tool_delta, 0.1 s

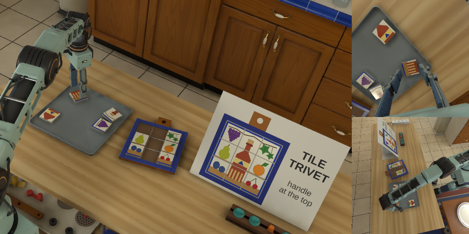R -197 1170 1301, 0 100 -1, -57 1 82, 57. Base. Camera 1223, 10 70 71, 99 -14 0

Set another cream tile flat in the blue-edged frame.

R499500512500500501500 B500500500
